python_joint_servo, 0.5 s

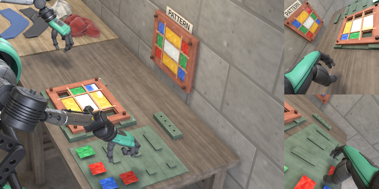R joints 7 103 -37 123 39 -29 64, 405 -391 65, 1 -3 -100, 100 0 1, 64, tips 15 7 125, 24 87 125, 6 86 125, -10 40 66, -21 39 59. L joints 24 80 -29 108 95 -51 -30, 453 323 116, 0 0 -100, -70 71 0, 26, tips 15 -26 125, 24 -67 126, 7 -67 125, -10 -40 66, -22 -39 59. Torso joints 289. Base. Camera -174 -1449 1159, 43 71 -57, 88 -48 7
right.servo_j([0.127, 1.794, -0.641, 2.139, 0.679, -0.500, 1.122])
right.gripper.move(0.064)
right.move_thumb(0.015, 0.007, 0.125)
right.move_index(0.024, 0.087, 0.125)
right.move_middle(0.006, 0.086, 0.125)
right.move_ring(-0.010, 0.040, 0.066)
right.move_little(-0.021, 0.039, 0.059)
left.servo_j([0.419, 1.392, -0.505, 1.881, 1.666, -0.890, -0.522])
left.gripper.move(0.026)
left.move_thumb(0.015, -0.026, 0.125)
left.move_index(0.024, -0.067, 0.126)
left.move_middle(0.007, -0.067, 0.125)
left.move_ring(-0.010, -0.040, 0.066)
left.move_little(-0.022, -0.039, 0.059)
torso.move(0.289)
base.move(0.000, 0.000, 0.000)

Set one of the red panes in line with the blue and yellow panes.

right.servo_j([0.067, 1.769, -0.667, 1.972, 0.734, -0.329, 1.024])
left.servo_j([0.418, 1.394, -0.505, 1.881, 1.668, -0.889, -0.524])
left.move_thumb(0.014, -0.026, 0.125)
left.move_index(0.024, -0.068, 0.126)
left.move_ring(-0.010, -0.041, 0.065)
left.move_little(-0.022, -0.040, 0.059)
